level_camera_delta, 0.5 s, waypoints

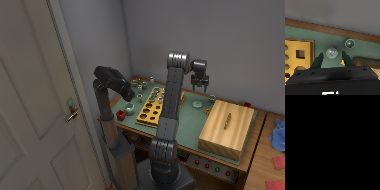R 258 1312 1492, 4 98 18, 98 0 -22, 61. Base. Camera 1445, -6 66 75, 100 9 0

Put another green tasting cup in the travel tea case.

R586542504500511500500 B501500500
